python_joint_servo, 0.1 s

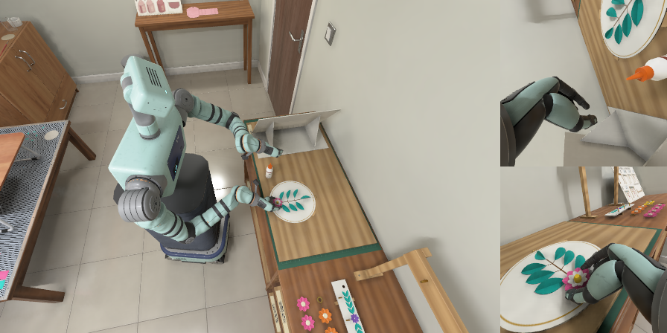R joints 18 3 -36 94 -20 -71 143, 522 -30 23, 65 49 -58, 60 -80 -1, 26, tips 13 12 105, 13 65 106, 5 37 60. L joints 45 30 -42 121 40 -133 50, 504 168 189, 38 69 -61, -88 47 0, 6, tips 13 -26 104, 13 -53 105, 5 -36 62. Torso joints 266. Base. Camera 410 -517 1065, -3 55 -83, 100 7 1
right.servo_j([0.306, 0.046, -0.624, 1.641, -0.354, -1.239, 2.503])
right.gripper.move(0.026)
right.move_thumb(0.013, 0.012, 0.105)
right.move_index(0.013, 0.065, 0.106)
right.move_middle(0.005, 0.037, 0.060)
left.servo_j([0.779, 0.523, -0.725, 2.115, 0.706, -2.320, 0.878])
left.gripper.move(0.006)
left.move_thumb(0.013, -0.026, 0.104)
left.move_index(0.013, -0.053, 0.105)
left.move_middle(0.005, -0.036, 0.062)
torso.move(0.266)
base.move(0.000, 0.000, 0.000)

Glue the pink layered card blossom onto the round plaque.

right.servo_j([0.306, 0.047, -0.624, 1.639, -0.355, -1.236, 2.505])
right.gripper.move(0.029)
right.move_thumb(0.013, 0.010, 0.105)
right.move_index(0.013, 0.068, 0.106)
left.servo_j([0.779, 0.523, -0.726, 2.114, 0.706, -2.319, 0.878])
left.move_thumb(0.013, -0.027, 0.105)
